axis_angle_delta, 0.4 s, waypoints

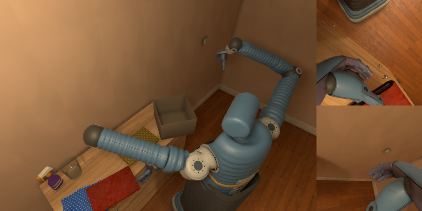R 568 -362 546, 0 0 -100, 94 -34 0, 116, tips 15 -27 139, 23 111 142, 6 111 142, -11 112 137. L 254 484 22, -25 89 -39, -10 37 92, 76, tips 16 4 142, 23 -87 142, 6 -87 142, -10 -88 137. Camera -313 597 1335, 64 -31 -71, -45 -89 -2

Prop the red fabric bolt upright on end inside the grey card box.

right position: 0.0 0.0 0.0
left position: 0.0 2.5 -0.1; rotation: 0.36 0.21 -0.91 1.4; gripper: 6.6; thumb: -0.1 -0.5 0.1; index: 0.0 0.6 0.0; middle: 0.0 0.6 0.0; ring: 0.0 0.6 0.0
